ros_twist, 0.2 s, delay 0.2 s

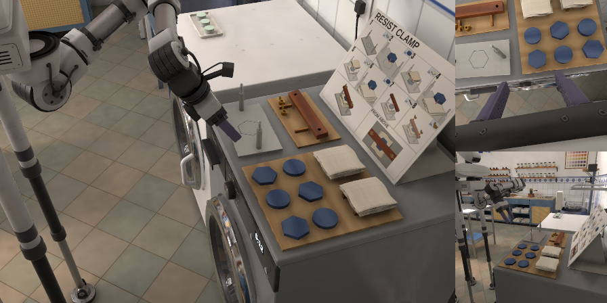R 624 -235 180, 53 -3 -84, 3 -100 5, 74. Base. Camera 352 -1051 848, 24 72 -65, 94 -33 -2

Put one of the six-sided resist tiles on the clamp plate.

twist: {linear: {x: 0.116, y: -0.023, z: -0.154}, angular: {x: 0.07, y: -0.31, z: -0.36}}
gripper: {position: 0.074}
cmd_vel: {linear: {x: 0.000, y: 0.000}, angular: {z: 0.00}}
